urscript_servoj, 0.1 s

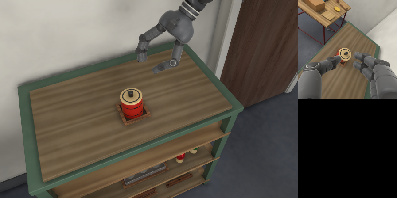R joints 93 73 -101 120 -42 -10 155, 769 -342 240, 54 37 -75, 81 -48 35, 35, tips 0 -29 177, 15 28 178, -15 29 178. Torso joints 782. Base. Camera 667 235 746, 12 -64 -76, -99 -16 -2
servoj([1.6255, 1.2782, -1.7603, 2.0918, -0.7335, -0.1804, 2.7035])
rq_move(196)
set_thumb([0.000, -0.029, 0.177])
set_index([0.015, 0.028, 0.178])
set_middle([-0.015, 0.029, 0.178])
set_torso([0.782])
set_base([0.000, 0.000, 0.0000])

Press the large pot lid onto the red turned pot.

servoj([1.6329, 1.2872, -1.7536, 2.0966, -0.7481, -0.1702, 2.7064])
set_base([0.000, 0.000, -0.0002])
